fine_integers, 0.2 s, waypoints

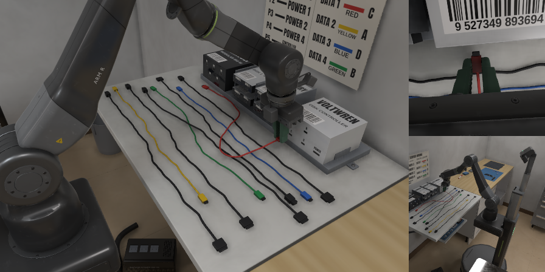R 660 -61 51, 17 0 -98, 0 -100 0, 13. Base. Camera 114 -567 575, 41 69 -59, 86 -51 1
66049,-6106,5090,-31293,-67,-2729,1274,0,0,0

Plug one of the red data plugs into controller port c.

66701,-6132,5110,-31286,-171,-2718,0,8,-19,-2
